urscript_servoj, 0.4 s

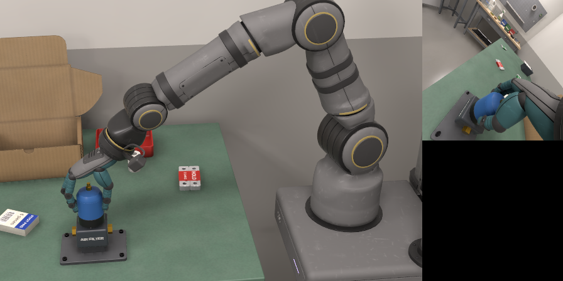R joints -14 16 -9 107 -14 22 24, 544 40 98, -1 0 -100, 99 -12 -1, 37, tips 13 15 104, 20 64 105, 5 64 105. Torso joints 562. Base. Camera 461 1104 808, -11 -87 -48, -99 12 1
servoj([-0.2441, 0.2710, -0.1564, 1.8726, -0.2461, 0.3914, 0.4227])
rq_move(138)
set_thumb([0.013, 0.015, 0.104])
set_index([0.020, 0.064, 0.105])
set_middle([0.005, 0.064, 0.105])
set_torso([0.562])
set_base([0.000, 0.000, 0.0000])

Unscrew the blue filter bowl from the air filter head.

servoj([0.4940, 0.4119, 0.4901, 1.7267, 0.4101, 0.5990, -1.0361])
rq_move(185)
set_thumb([0.015, 0.052, 0.090])
set_index([0.018, 0.044, 0.100])
set_middle([0.005, 0.044, 0.098])
